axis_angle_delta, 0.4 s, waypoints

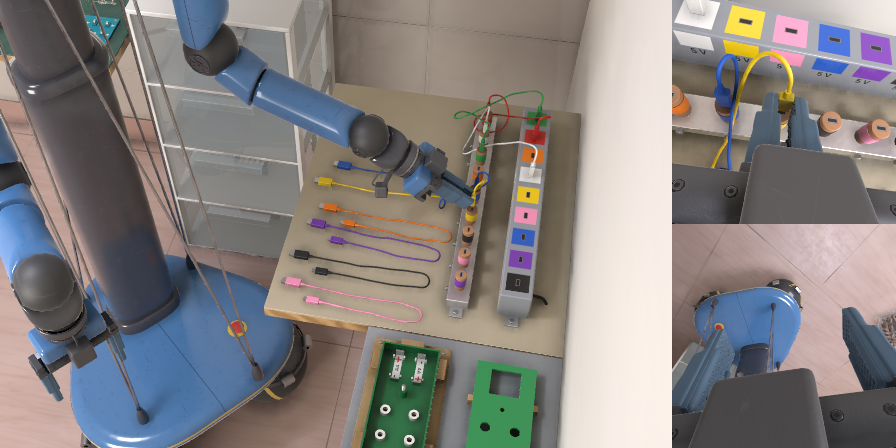R 441 -261 221, 0 0 -100, 0 -100 0, 94. L 474 480 90, 63 52 -57, 64 -77 0, 11. Base. Camera 1222 -356 1387, -51 37 -78, 62 79 -3

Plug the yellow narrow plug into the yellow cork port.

right position: 0.0 0.0 0.0
left position: 0.0 0.1 -1.7; rotation: -0.47 -0.55 -0.69 0.1; gripper: 0.0
base: 0.0 0.0 0.0
